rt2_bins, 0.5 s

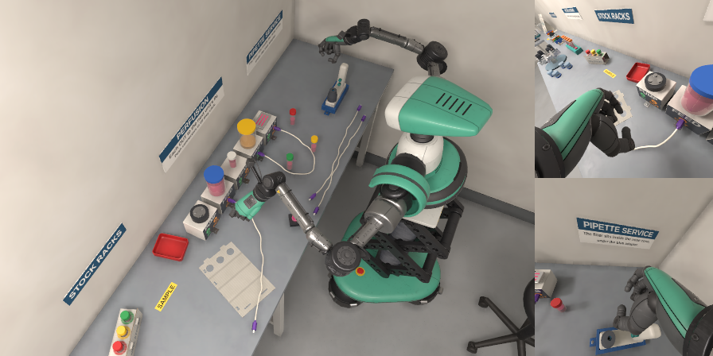R 551 -334 259, 15 34 -93, 91 -41 0, 16, tips 17 25 106, 17 69 108, 6 43 74, -10 40 66, -22 39 59. L 525 437 186, 23 -19 -95, -40 -91 9, 16, tips 17 -25 106, 17 -69 107, 6 -44 74, -10 -41 66, -21 -39 60. Base. Camera 39 1083 1594, 28 -48 -83, -88 -47 -3

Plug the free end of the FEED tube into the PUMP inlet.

0 128 128 128 128 128 128 213 128 128 128 128 128 128 128 128 128 128 128 128 128 128 128 128 128 128 128 128 128 212 128 128 128 128 128 128 128 128 128 128 128 128 128 128 128 127 217 128
